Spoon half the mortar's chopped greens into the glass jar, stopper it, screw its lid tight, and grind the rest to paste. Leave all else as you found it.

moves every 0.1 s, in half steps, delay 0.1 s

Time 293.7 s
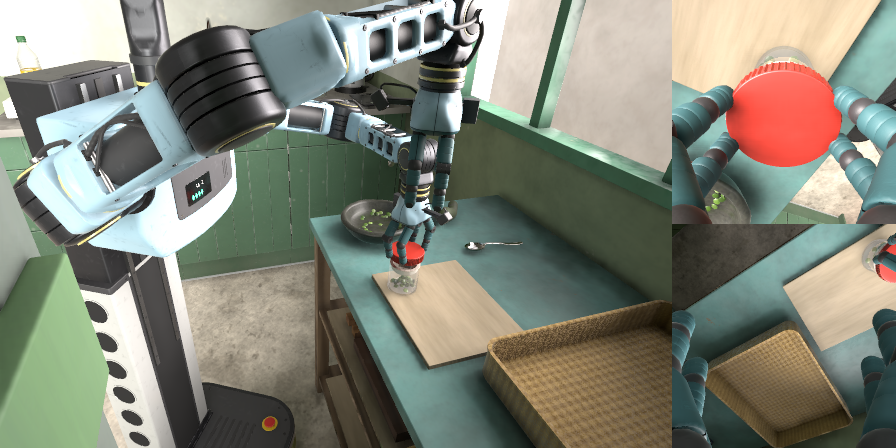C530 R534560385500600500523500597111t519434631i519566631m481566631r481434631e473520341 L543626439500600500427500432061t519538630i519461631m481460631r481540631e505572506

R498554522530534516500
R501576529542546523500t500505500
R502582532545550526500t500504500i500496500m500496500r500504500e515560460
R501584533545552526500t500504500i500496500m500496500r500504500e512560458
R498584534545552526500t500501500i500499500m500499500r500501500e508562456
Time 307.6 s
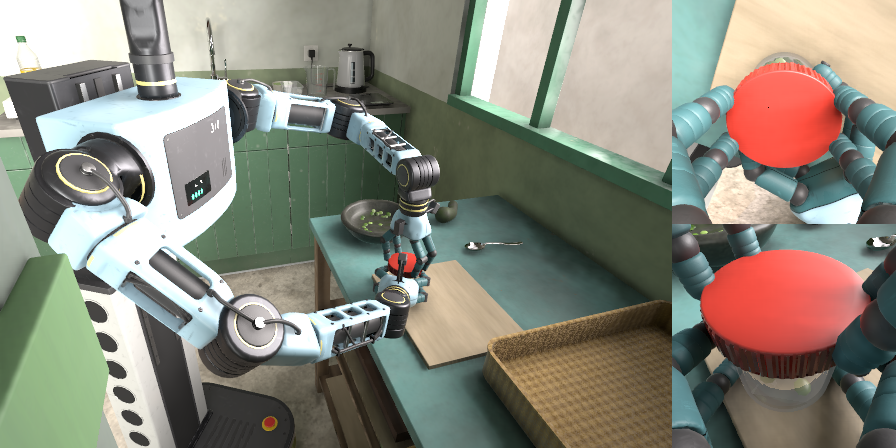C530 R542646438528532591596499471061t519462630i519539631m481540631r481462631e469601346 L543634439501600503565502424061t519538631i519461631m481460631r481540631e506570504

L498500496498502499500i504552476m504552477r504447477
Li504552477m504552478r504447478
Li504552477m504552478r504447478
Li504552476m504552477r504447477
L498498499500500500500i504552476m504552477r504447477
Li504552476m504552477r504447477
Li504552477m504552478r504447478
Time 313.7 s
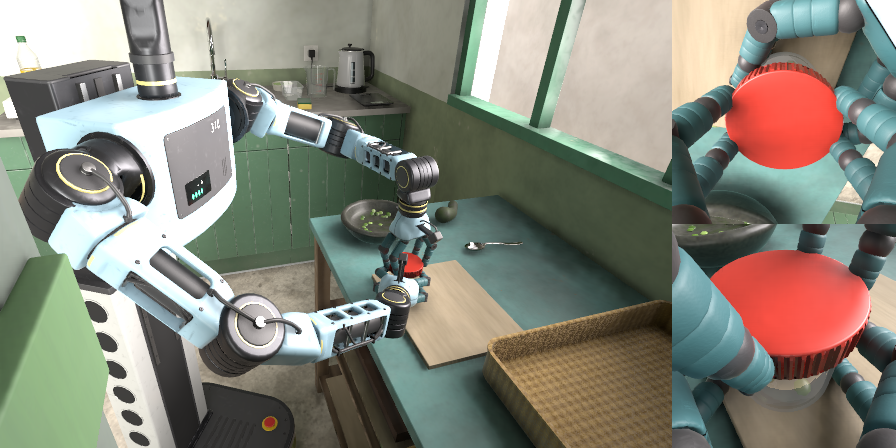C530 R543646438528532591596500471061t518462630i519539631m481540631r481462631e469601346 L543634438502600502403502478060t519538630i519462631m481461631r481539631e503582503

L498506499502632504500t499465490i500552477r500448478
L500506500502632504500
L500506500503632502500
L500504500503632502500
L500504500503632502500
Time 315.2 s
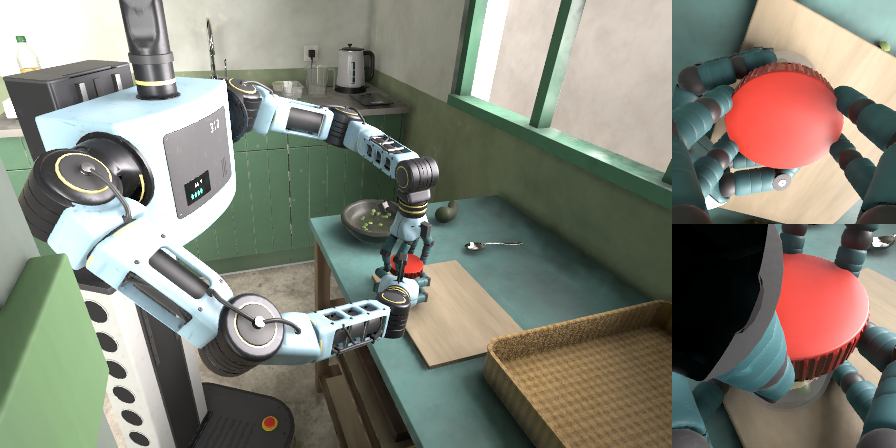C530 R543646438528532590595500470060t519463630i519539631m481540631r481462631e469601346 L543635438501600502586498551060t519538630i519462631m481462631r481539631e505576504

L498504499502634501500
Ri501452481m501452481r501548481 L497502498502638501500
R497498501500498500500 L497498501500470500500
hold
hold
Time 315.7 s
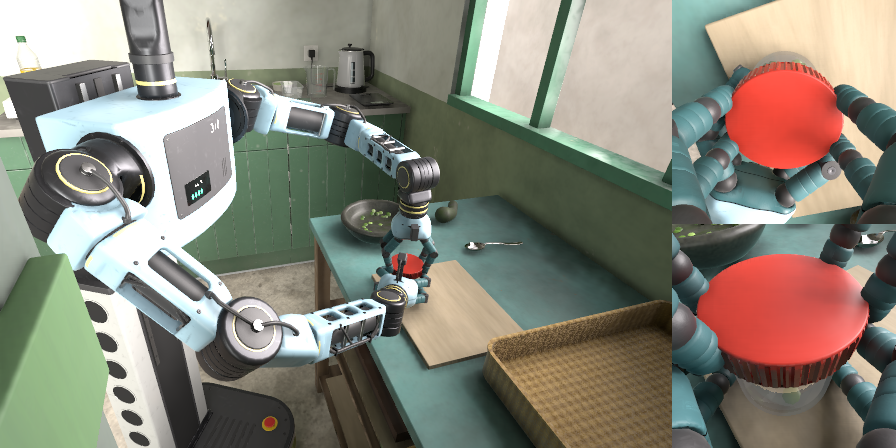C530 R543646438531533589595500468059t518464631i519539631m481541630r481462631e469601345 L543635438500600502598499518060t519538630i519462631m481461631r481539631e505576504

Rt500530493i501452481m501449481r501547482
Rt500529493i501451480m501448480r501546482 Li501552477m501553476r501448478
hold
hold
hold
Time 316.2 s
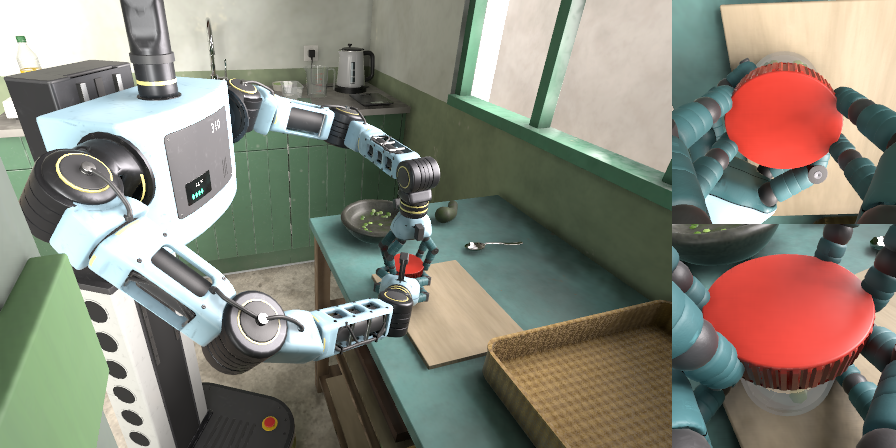C530 R543646438526533591596500473059t518464630i519540631m481542630r481463630e470600347 L543635438500600502597499525060t519538630i519462631m481461631r481539631e505576503

Li501552477m501553476r501448478
Rt500518497i501468492m501466492r501529493 Li501552477m501553476r501448478
Rt500503500i500494500m500494500r500505500 Li501552477m501553476r501448478
Rt500498500i500502500m500502500r500498500 Li501552477m501553476r501448478
Rt500497500i500503500m500504500r500497500 Li501552477m501553476r501448478
Rt500492500i500507500m500507500r500492500 Li501552477m501553476r501448478
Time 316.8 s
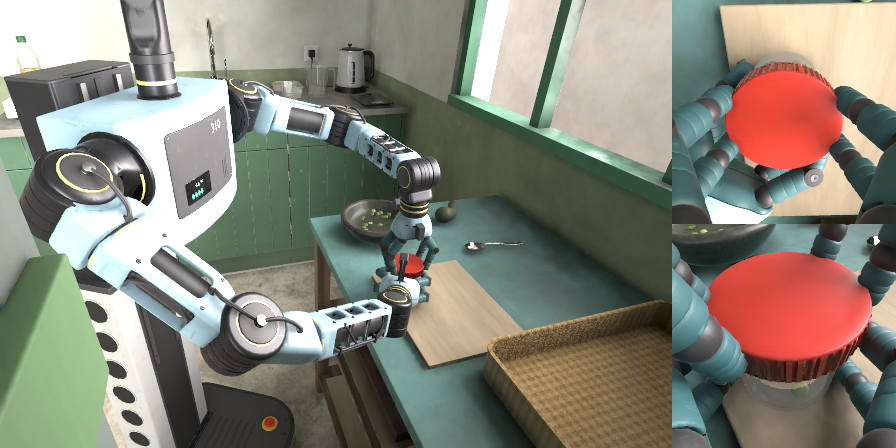C530 R543646438529532590595500470067t518460630i519543631m481545631r481460630e469601346 L543635439501600502596499529060t519538630i519462631m481461631r481539631e505576504

Rt500485500i500514499m500512500r500485500 Li501552477m501553476r501448478
Rt501486500i500510499m500507500 Li501552477m501553476r501448478
Rt501494500i500504499m500503500r500493500 Li501552477m501553476r501448478
Ri500499500 Li501552477m501553476r502448478
Li502552477m502553476r502448478
Li502552477m502553476r502448478
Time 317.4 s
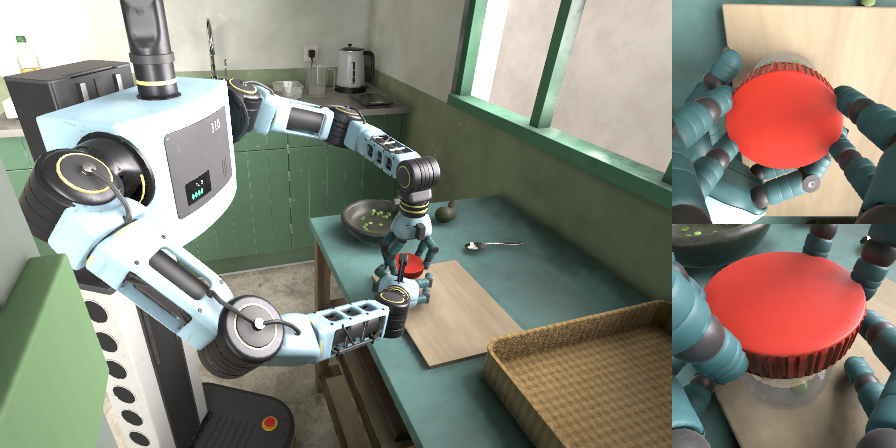C530 R543646438530532590595500468088t519447631i519552631m481553631r481447630e469601346 L543635439500600502595499530061t520538630i519461631m481460631r481540631e505576504

Li502552477m502553476r502448478
Lt499478496i501534491m501535491r501466491
Lt500496500i500506500m500506500r500494500
Lt500502500i500498500m500498500r500502500
Lt500504500i500497500m500497500r500504500
Lt500508500i500493500m500493500r500507500
Lt499512500i500489500m500488500r500511500
R497498498 Lt499510500m500492500r500509500
Rt500501500 Lt499504501m500496500r500504500
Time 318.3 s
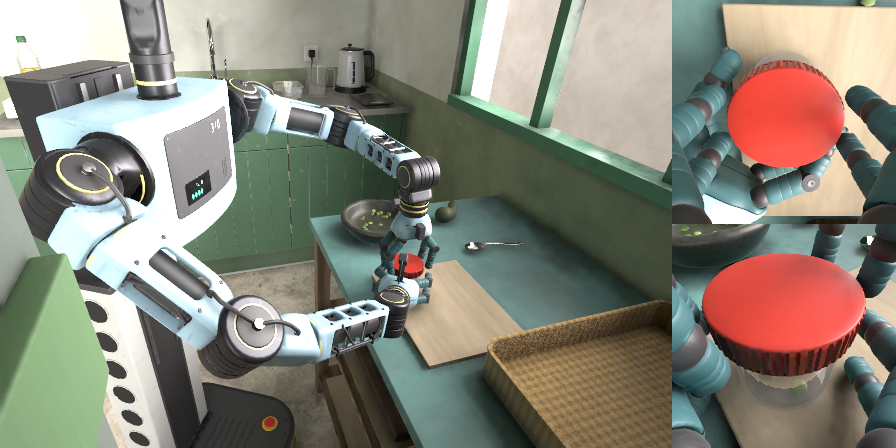C530 R543646438530532590595500468089t519447631i519552631m481553631r481447630e469601346 L543635439500600502595499530084t519552631i519452632m481450632r481551631e505576504

Lt500499500
Lt500498500i500495499r500499500
Rt499502501r500501501
Li500495499
R495494490 Li500495499
R488486467 Lm500500499
R481478444 L498490499
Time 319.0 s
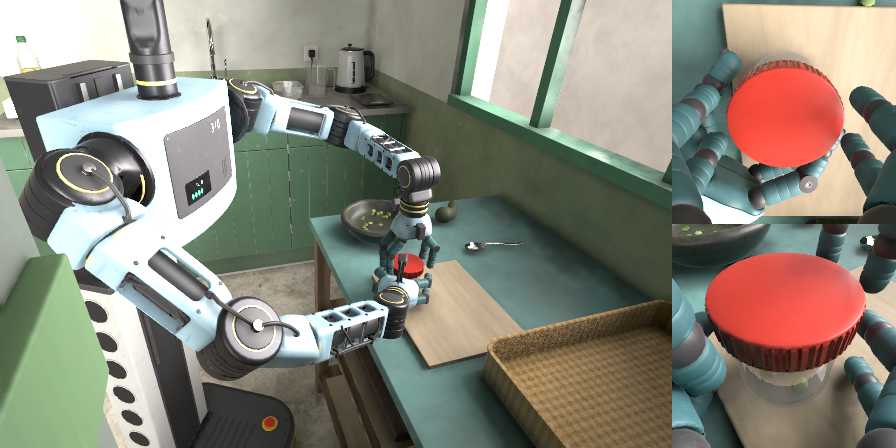C530 R542646436530532590595499468087t518448631i519552631m481553631r481448631e468601343 L543635439500600502595499530086t519550631i519448631m481450631r481551631e505576504

R475470430t501501500 L498462499
R472460427t501500500 L497434498i500501500
R475442430t501499500 L497418498i500503500
R475424433e485452418 L496414500e510464499
R477412439 L498412499i500502501
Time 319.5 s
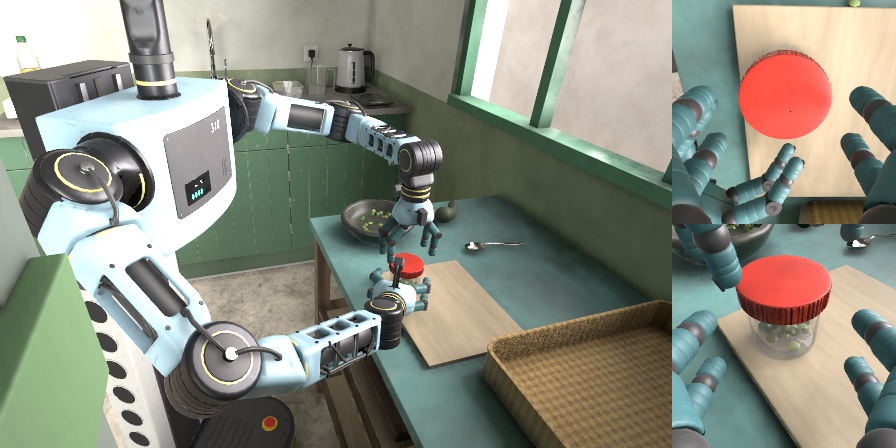C530 R538636421531532589595500468087t519448632i519552631m481553631r481448631e464596326 L543622438501600502595499530086t519550631i519449630m481450631r481551631e505571504

R478408440 L498412499
R477406441 L498412499
R480416448 L496422500
R485444467 L496450500
hold
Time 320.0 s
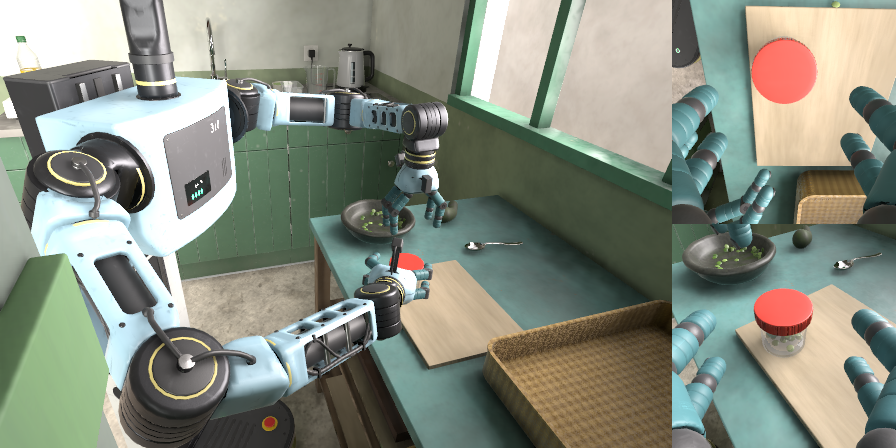C530 R534618410531532590595499468087t519448632i519552631m481553631r481448631e460584312 L543606438501600502595499530085t519550631i519450631m481450631r481551631e507565504

hold
L500498500
hold
hold
L497498501
hold
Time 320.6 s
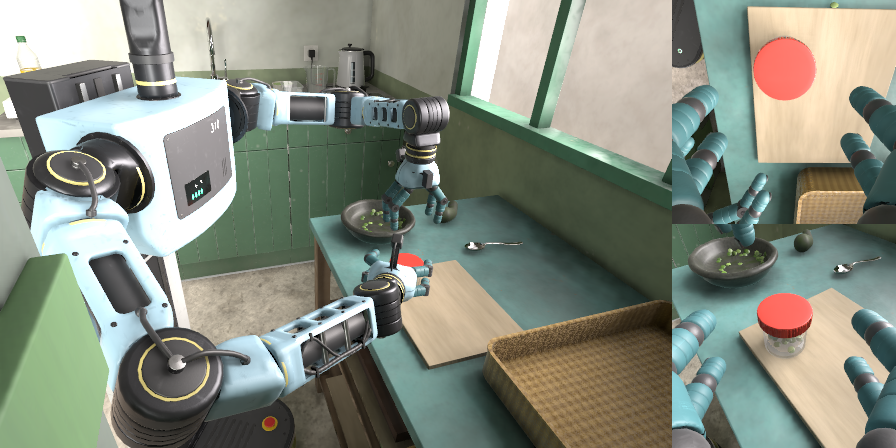C530 R534617409530532590595500468087t519448632i519552631m481553631r481448631e459584312 L543605438500600502595499530085t519550631i519450631m481450631r481551631e507565504

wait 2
B499502500
B497509501
B493519502
B489530503
B485541503
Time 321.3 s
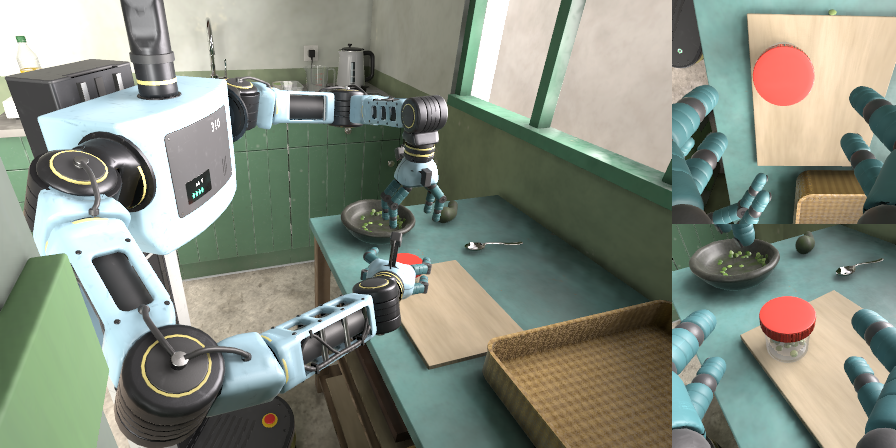C530 R533618415530532590595500469087t519448632i519552631m481553631r481448631e459584320 L542605444500600502595499530085t519550631i519450631m481450631r481551631e506565513

B482549504
B480555505
B479558505
B479559505
B479558506
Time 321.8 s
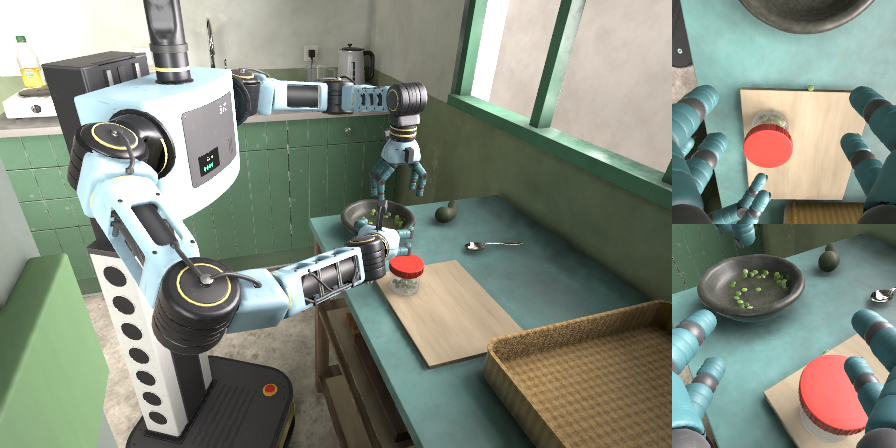C530 R529617452528532591596500471087t519448632i519552631m481553631r481448631e457584353 L538605481500600502595499532085t519550631i519450631m481450631r481551631e500565546

B480555505
B482549504
B485541504
B489531503
B493521502
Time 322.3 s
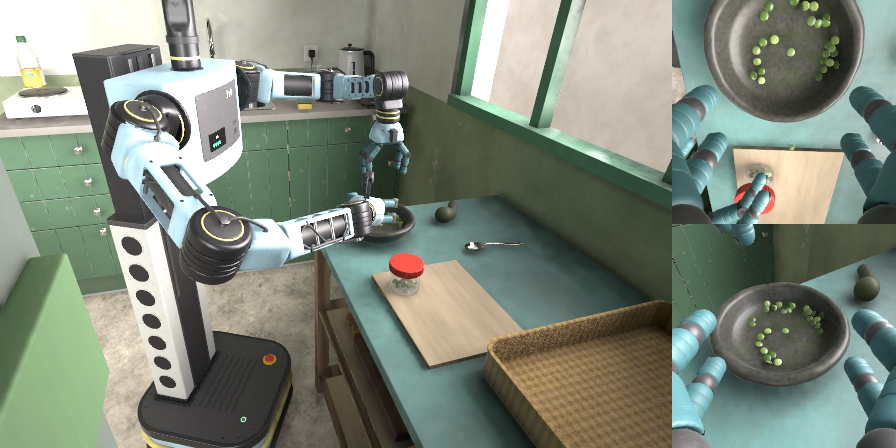C530 R525617480526532591596500472087t519448632i519552631m481553631r481448631e455584380 L534605509500600501594499534085t519550631i519450631m481450631r481551631e495565573

B496510501
B497505497
B496508489
B492516479
B488524470
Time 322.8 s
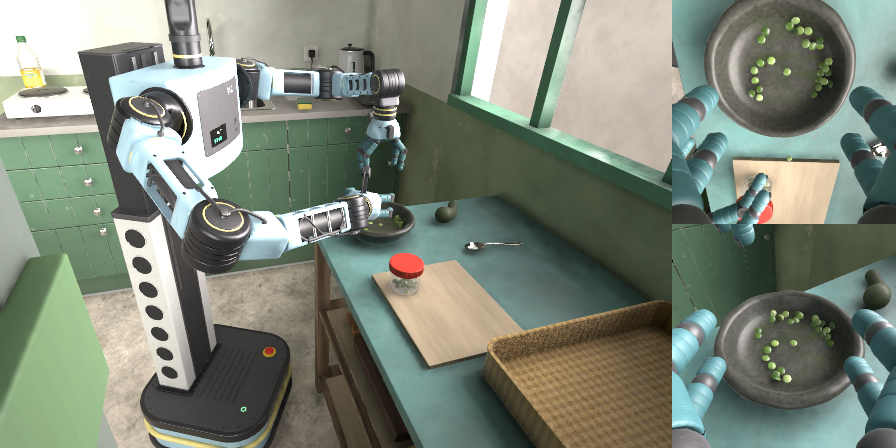C530 R524618482528532591595500470087t519448632i519552631m481553631r481448631e450584385 L533605511500600502595499532085t519550631i519450631m481450631r481551631e496565577

B484531462
B482538454
B480544446
B477549440
R501500503 B475553435
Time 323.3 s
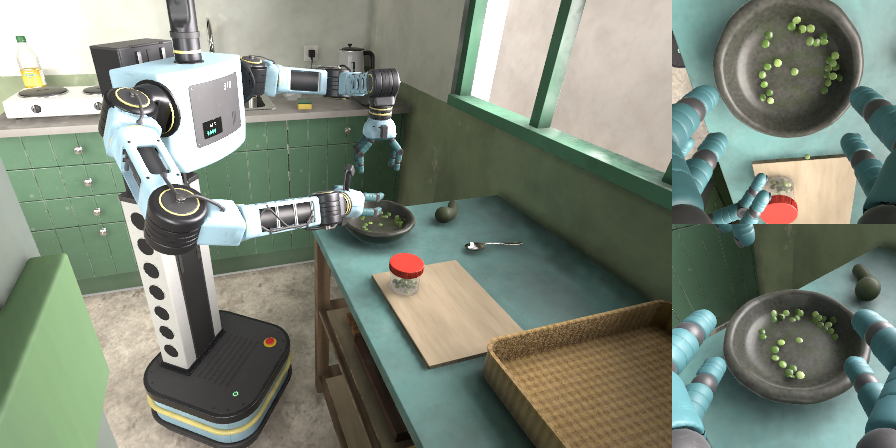C530 R515618485546532583588500452087t519448632i519552631m481553631r481448631e425584402 L530605512501600502599499512085t519550631i519450631m481450631r481551631e506565583

B474557430
B473560427
B472562425
B472563423
B472563423
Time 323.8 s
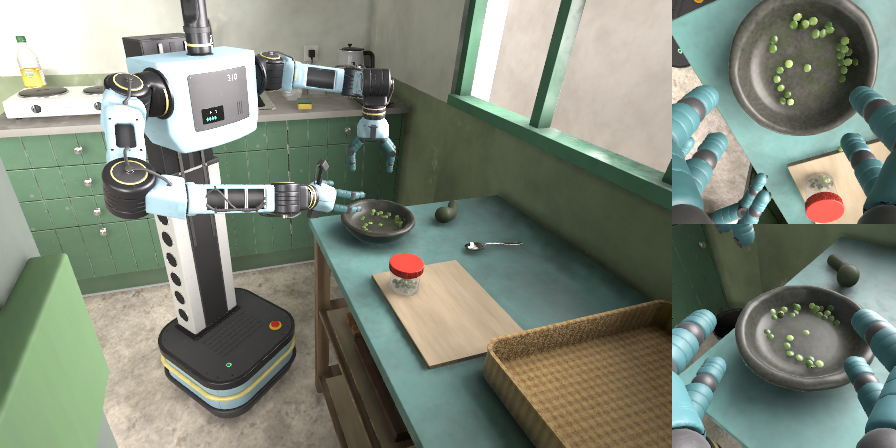C530 R505617490565532569573500432087t519448632i519552631m481553631r481448631e394584437 L526605512501600502599499487085t519550631i519450631m481450631r481551631e522565587

B472562425
B473560428
B475557431
B476553435
B477548441
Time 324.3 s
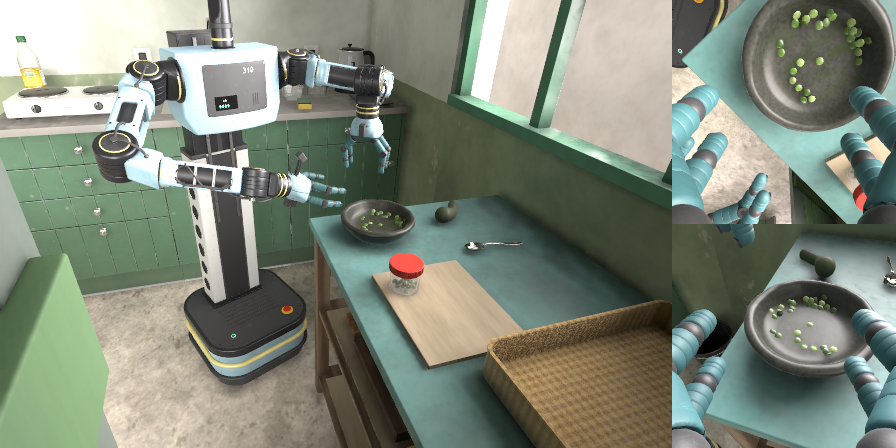C530 R495617499583532546549500413087t519448632i519552631m481553631r481448631e375584477 L522605514502600501591499458085t519550631i519450631m481450631r481551631e539565586

B480543447
B483537455
B485530463
B488523471
B492516480
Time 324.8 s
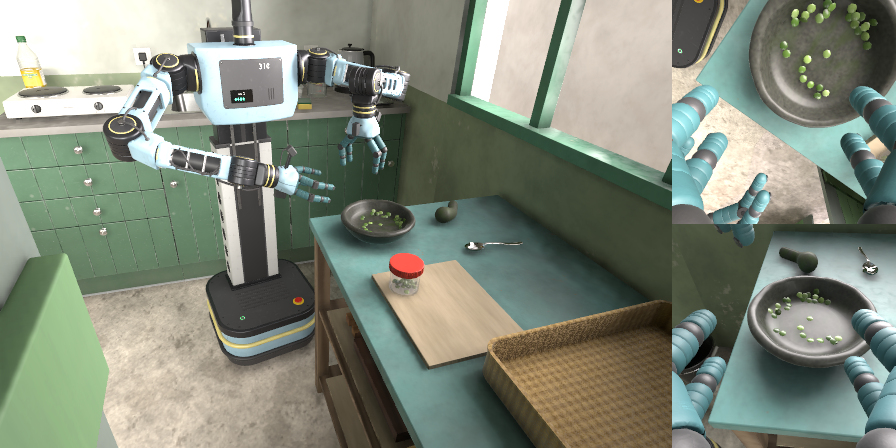C530 R491617505589532532534500406087t519448632i519552631m481553631r481448631e368584503 L520605516502600501583499444085t519550631i519450631m481450631r481551631e548565584

B496508490
hold
hold
hold
hold
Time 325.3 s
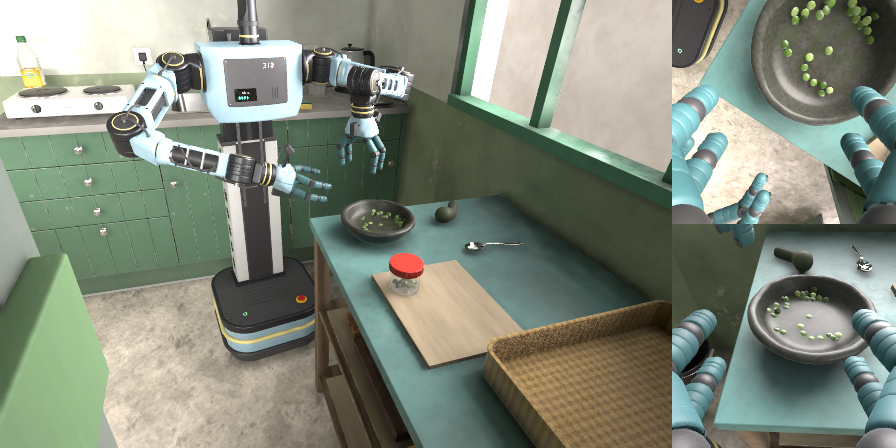C530 R491618505590532531532500405087t519448632i519552631m481553631r481448631e368584505 L519605515502600501582499442085t519550631i519450631m481450631r481551631e549565584

hold
hold
hold
hold
L539508510497500501500t500494500i500510500m500506500r500489500
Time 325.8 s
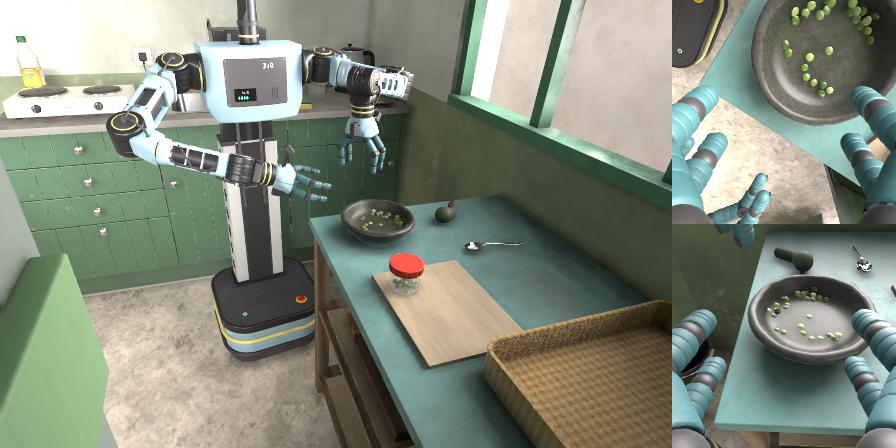C530 R491618505590532531532500405087t519448632i519552631m481553631r481448631e368584505 L519605516502600501582499442085t519550631i519450631m481450631r481551631e550565584

L581516521496498502500
L612524529495498504500t500494500i500504499m500506500r500496499
L621526532495498504500t500495500i500504499m500506500r500497499
L620526529493498503500t500495500i500506500m500507500r500494500
L619526528493498503500t500487499i500519498m500519498r500480498
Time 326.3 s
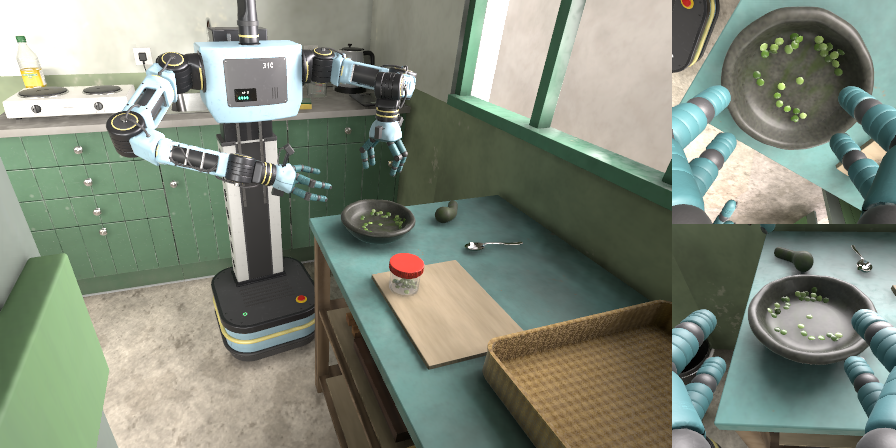C530 R491617506590532531532500405087t519448632i519552631m481553631r481448631e368584505 L541610520499600497582500443066t519541631i519459631m481459631r481541631e554566597

L618524530493498503500t500495500i500507500m500507500r500493500
L619526531493498503500t500502500i500496500m500496500r500505500
L620524529493498503500m500491501r500510501
L620526529493498503500
L620524529494498501500e502498513
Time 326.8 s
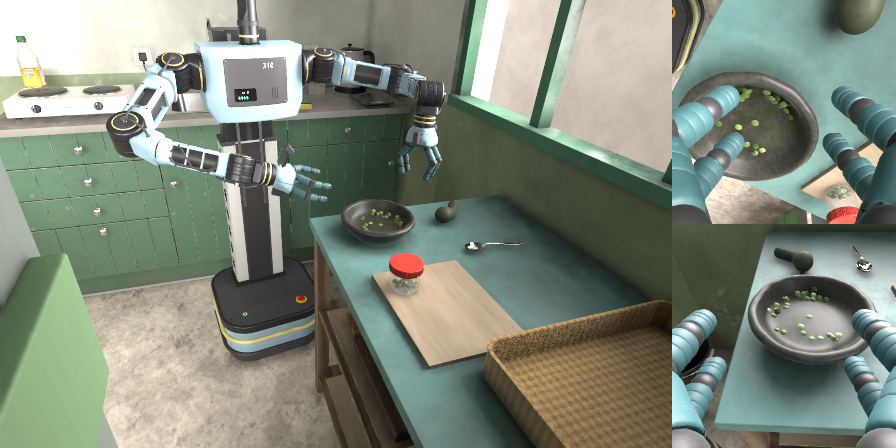C530 R491617506590532531532500405087t519448632i519552631m481553631r481448631e368584505 L567615526495600493583500444062t519539631i519462631m481461631r481539631e556566606

L618526530494498501500e501496503
L613528530494498501500
L605534527494498501500
L583548521
L559564515497498501500
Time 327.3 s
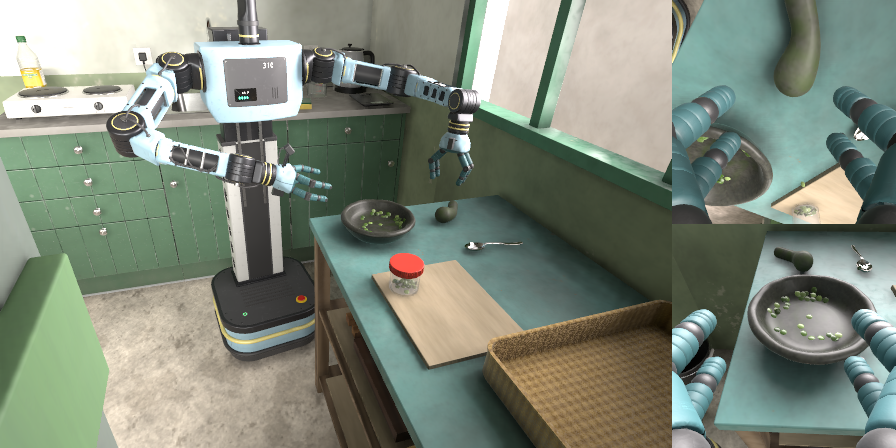C530 R491618506590532531532500405087t519448632i519552631m481553631r481448631e368584505 L591623532492599489584501445063t519539631i519461631m481460631r481540631e556567604

L531580507
L512586503
L500566500499500497500
hold
hold
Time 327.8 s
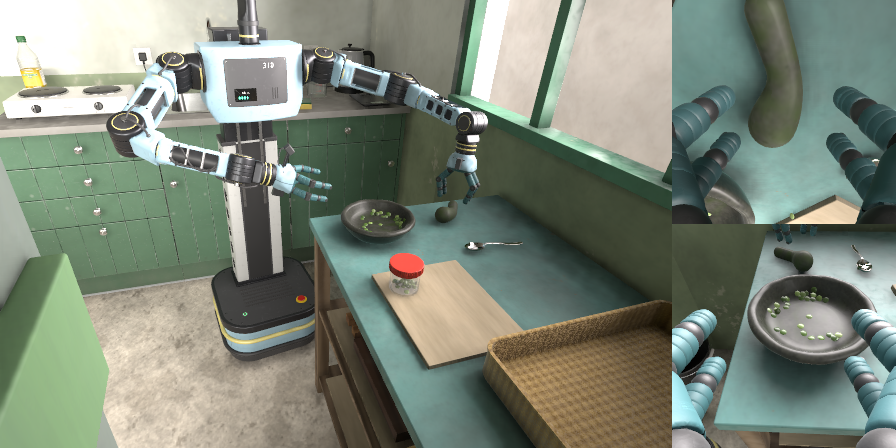C530 R491618506590532531532500405087t519448632i519552631m481553631r481448631e368584505 L595638533492599489584501445063t519539631i519461631m481460631r481540631e554572600

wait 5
L496498500
hold
hold
hold
L496520502493502503500m500501500r500499500
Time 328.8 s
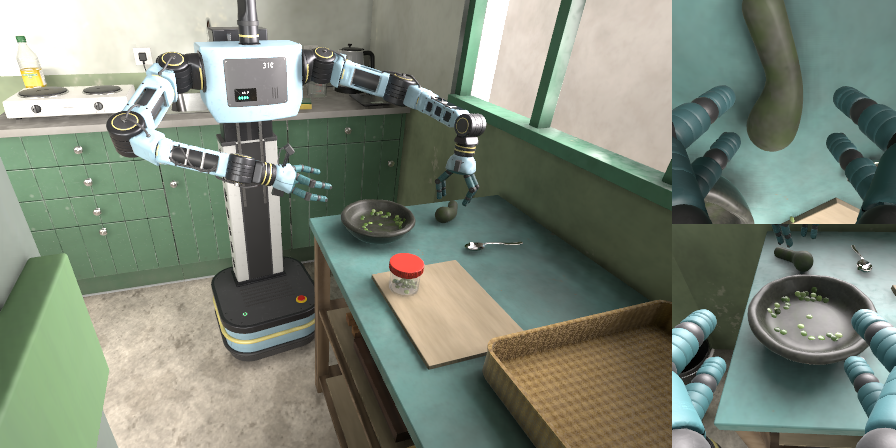C530 R491618506590532531532500405087t519448632i519552631m481553631r481448631e368584505 L595638532492599488584500446063t519539631i519461631m481460631r481540631e554572600

L495542504490502505500t500499500i500501500
L495552504490502505500t500494500i500508500m500508500r500492500
L496550502t500495500i500505500m500505500r500495500
L496544502t500495500i500505500m500505500r500495500
L494538501t500495500i500505500m500505500r500495500
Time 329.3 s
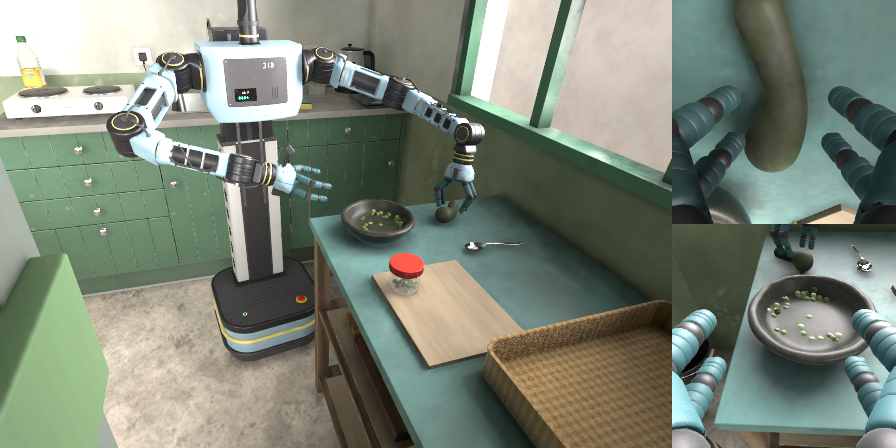C530 R491618506590532531532500405087t519448632i519552631m481553631r481448631e368584505 L595647533489598483583500445053t519535631i519465631m481465631r481535631e553576600

L497524501t500495500i500505500m500505500r500495500
L497512501t500495500i500505500m500501500r500495500
Lt500495500i500505500m500499500r500495500
Lt500495500i500505500r500495500
L497498501500500500500t500495500i500505500r500494500
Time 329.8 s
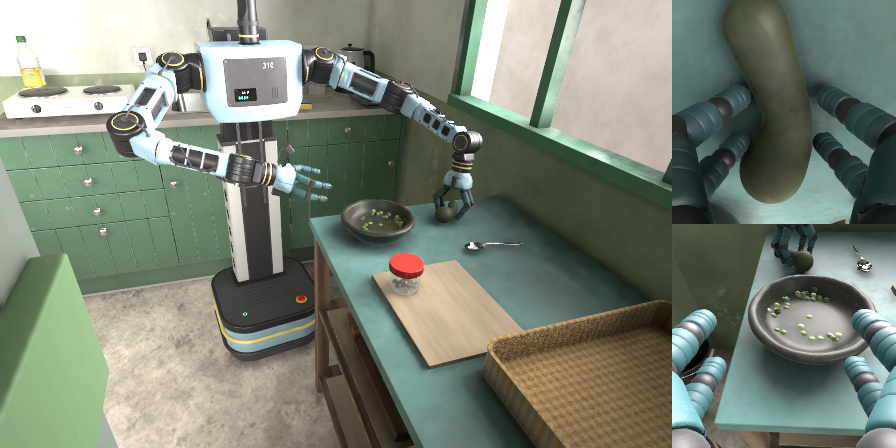C530 R491618506590532531532500405087t519448632i519552631m481553631r481448631e368584505 L594651533489598483583500444038t519526631i519473631m481466631r481528631e552578598

Lt500496500i500505500r500494500
Lt500496500i500505500r500500499
Lt500496500i500500501r500500499
Lt500496500i500499500
Lt500493498i500514496m500514498r500485496
Lt500481491i500534484m500534489r500466486
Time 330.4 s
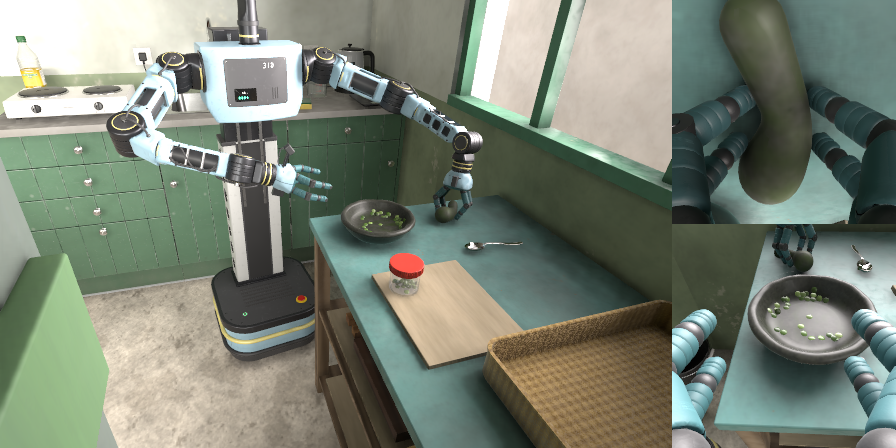C530 R491618506590532531532500405087t519448632i519552631m481553631r481448631e368584505 L595652532489598483583500444029t519520631i519476631m481467631r481526631e552578598

Lt500471484i500547470m500549476r500453472
Lt500470483i500547467m500550473r500453470
Lt500472484
L498492503t499472485
hold
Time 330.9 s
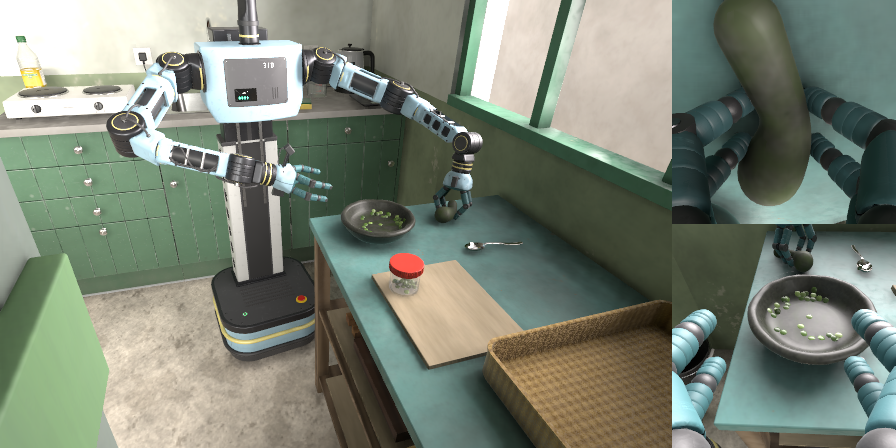C530 R491618506590532531532500405087t519448632i519552631m481553631r481448631e368584505 L594652532489598483583500444024t519518629i519478631m481469631r481523630e552578598

hold
hold
L496466502
L497438501
L496418502
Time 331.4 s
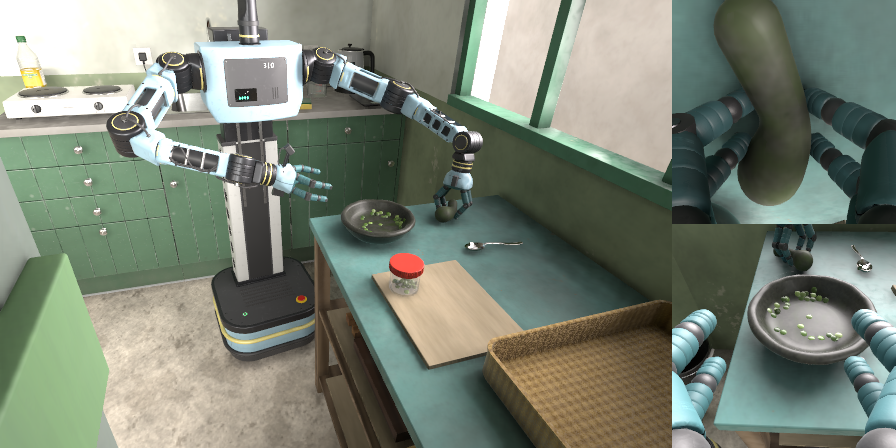C530 R491618506590532531532500405087t519448632i519552631m481553631r481448631e368584505 L595647533489598483583500444024t518518629i519478631m481469631r481523630e553576600

L496410502
L496410502e512464512
L496410502
L496412502
L496416502
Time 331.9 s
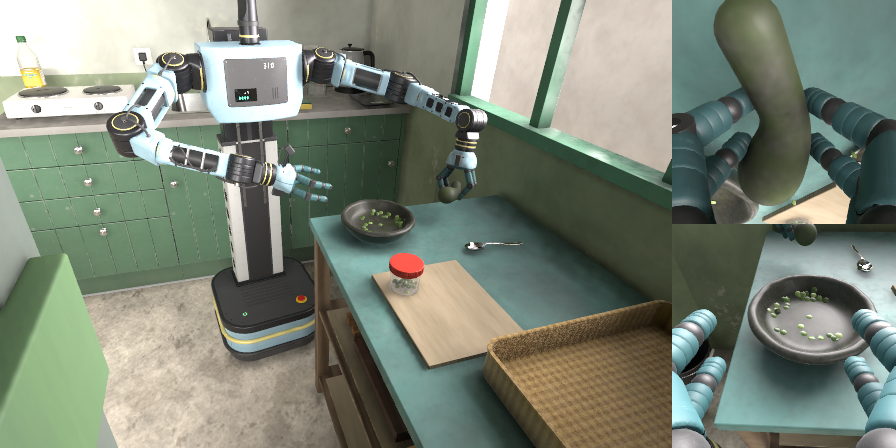C530 R491618506590532531533500405087t519448632i519552631m481553631r481448631e368584505 L595631533490598483583499444024t518518629i519478631m481469631r481523630e556569605

L496440502
L496466502
hold
hold
hold
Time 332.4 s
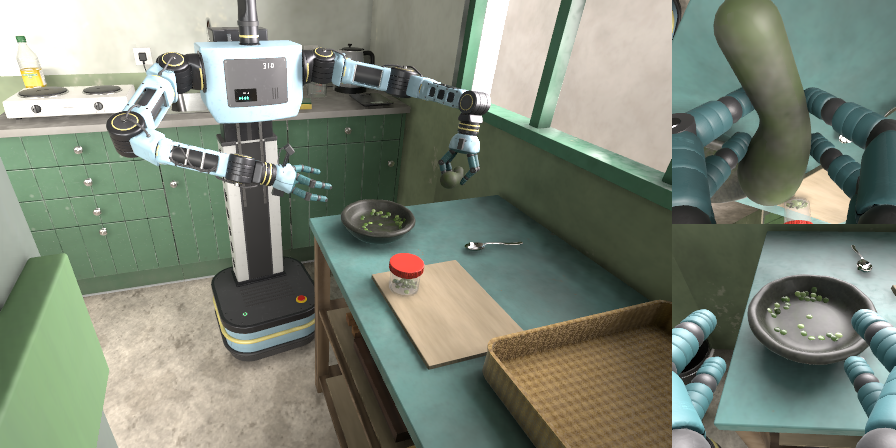C530 R491618506590532531532500405087t519448632i519552631m481553631r481448631e368584505 L595622533489598483583500444024t518518629i519478631m481469631r481523630e556567605

hold
hold
L494496501t500473486i500547467r500455471
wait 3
L477494495499514483500
L456492487498528466500
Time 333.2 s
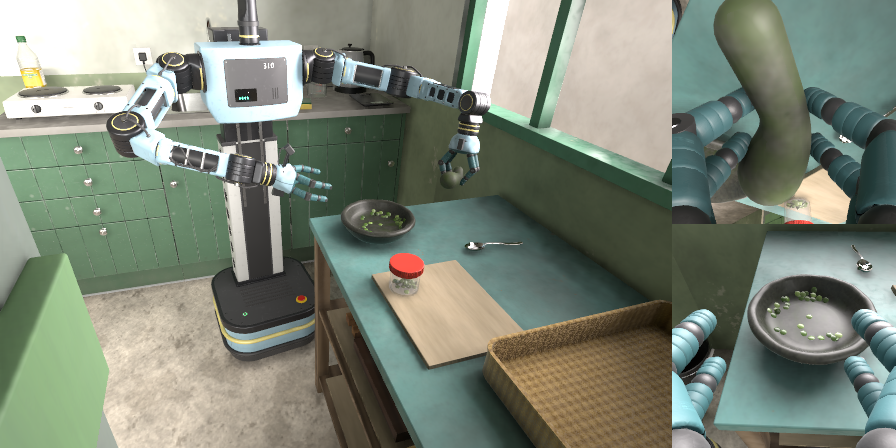C530 R491618506590532531532500405087t519448632i519552631m481553631r481448631e368584505 L594622532491598484582498443024t519518629i519478631m481469631r481523630e556567606

L440488479495538455500
L434488478494542452500
L434488478494542452500
L434490478494542452500
L435490479494542452500
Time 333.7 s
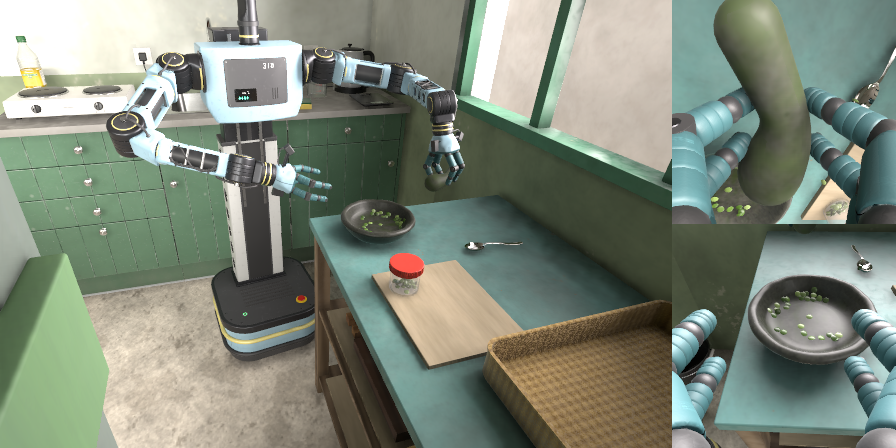C530 R491618506590532531533500405087t519448632i519552631m481553631r481448631e368584505 L582621528521595479556470423024t519518629i519478631m481469631r481523630e557566615

L435490479494542452500
L434492481494542452500
L435492479494542452500
L435492479495542450500
L435492479495542450500
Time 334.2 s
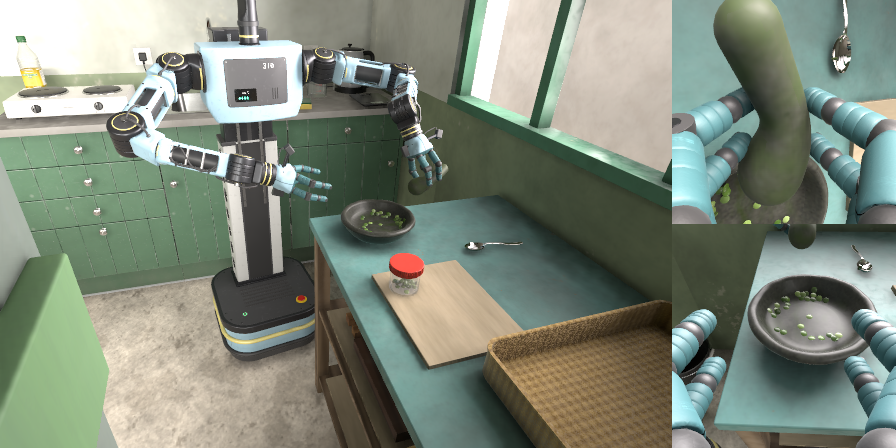C530 R491618506590532531533500405087t519448632i519552631m481553631r481448631e368584505 L570620522546582465515454413024t519518629i519478631m481469631r481523630e557567617

L435492479495542450500
L437492480493542451500
L437492480493542451500
L437492480494540452500
L439492481495540450500e497514482
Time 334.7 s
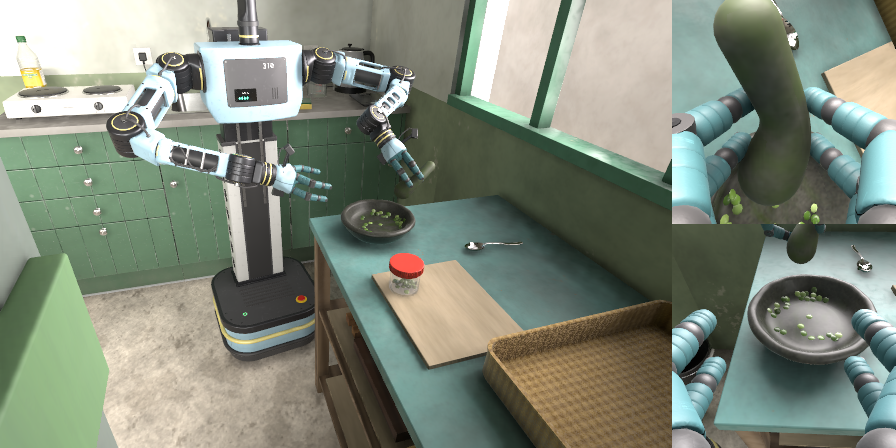C530 R491618506590532531532500405087t519448632i519552631m481553631r481448631e368584505 L557618517559560445470453417024t519518629i519478631m481469631r481523630e556570616

L439494481495542450500
L440492479494542449500
L439494481494542449500
L439494481494542449500
L442494480495542450500
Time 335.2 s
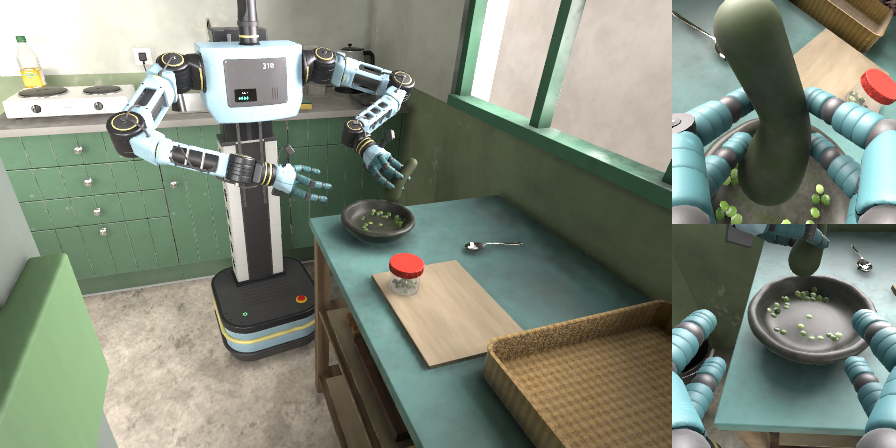C530 R491618506590532531532500405087t519448632i519552631m481553631r481448631e368584505 L545617512557535425432469434024t519518629i519478631m481469631r481523630e555574613

L443496482495542450500t500474487i500547466m500549472
L448498482495540450500
L456508484495536455500
L462520489496530465500
L472538492498520477500
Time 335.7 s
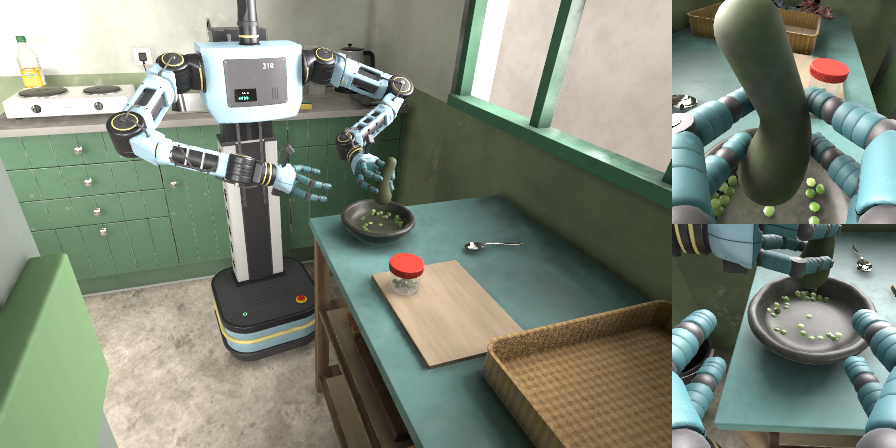C530 R491618506590532531532500405087t519448632i519552631m481553631r481448631e368584505 L534618508542515411410495457024t519518629i519478631m481469631r481523630e554577611

L482552496
L489566498
L494568501
L496550502
hold
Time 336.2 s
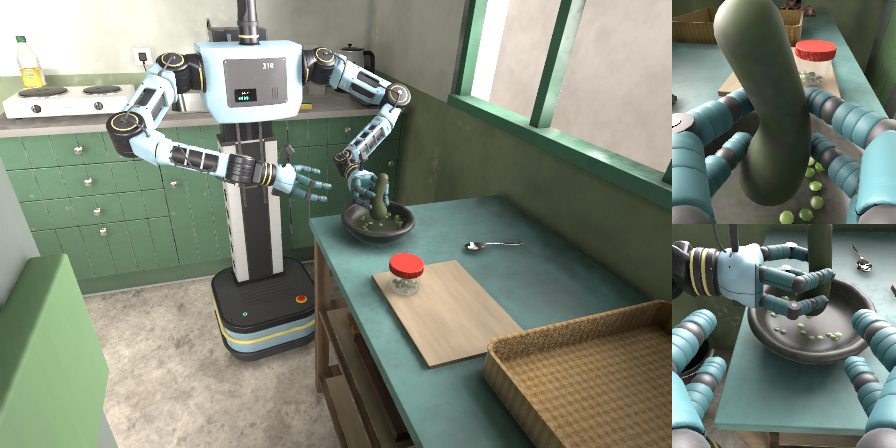C530 R491618505590532531532500405087t519448632i519552631m481553631r481448631e368584505 L532632507539512409408499461024t519518629i519478631m481469631r481523630e552584607

hold
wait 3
L499496502501500498500
L500496500
hold
hold
